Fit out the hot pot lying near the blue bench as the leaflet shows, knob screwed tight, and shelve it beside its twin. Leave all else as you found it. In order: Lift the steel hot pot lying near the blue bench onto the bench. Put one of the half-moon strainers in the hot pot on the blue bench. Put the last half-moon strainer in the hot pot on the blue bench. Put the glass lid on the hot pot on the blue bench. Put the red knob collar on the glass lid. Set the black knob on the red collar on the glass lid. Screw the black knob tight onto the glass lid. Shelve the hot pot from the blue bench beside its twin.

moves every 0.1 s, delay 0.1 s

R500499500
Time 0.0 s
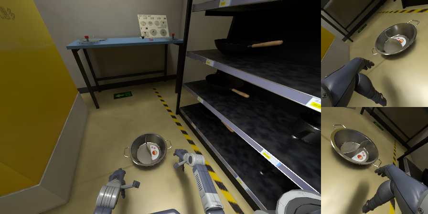C537 R531698349498600501463499593096t515488623i521606624m504606625r487607622l472604602e550641249 L447684311500600501527501404096t515512623i521394624m504394625r487393622l472396602e447638207 E491537

E507508
E523526
E536541
E536541
hold
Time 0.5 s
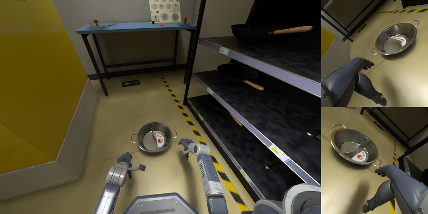C545 R545694346498600501475499597096t515488623i521606624m504606625r487607622l472604602e552638244 L457681317500600500515500401096t515512623i521394624m504394625r487393622l472396602e445635214 E498544

hold
hold
hold
hold
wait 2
B503500499
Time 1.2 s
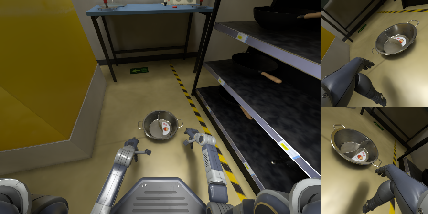C547 R550693344498600501478499598096t515488623i521606624m504606625r487607622l472604602e553637242 L461680319500600500512500401096t515512623i521394624m504394625r487393622l472396602e444634217 E500547

B512500496
B526500493
L500500500 B540500489
B551500486
R500501500 B557500484
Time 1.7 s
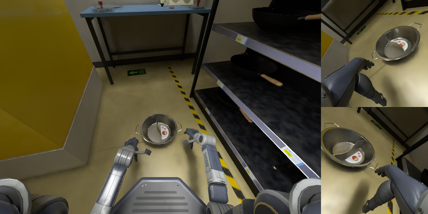C547 R550693345498600501478499598096t515488623i521606624m504606625r487607622l472604602e553637243 L461680320500600501512501401096t515512623i521394624m504394625r487393622l472396602e444634217 E500547

B558499483
B556499484
B549500486
B540500489
B527500492
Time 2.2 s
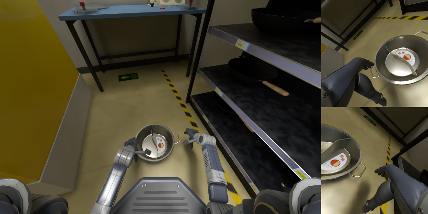C547 R550694344498600501478499598096t515488623i521606624m504606625r487607622l472604602e553637242 L461680319501600500512500401096t515512623i521394624m504394625r487393622l472396602e444634216 E500547

B513500496
hold
hold
hold
hold
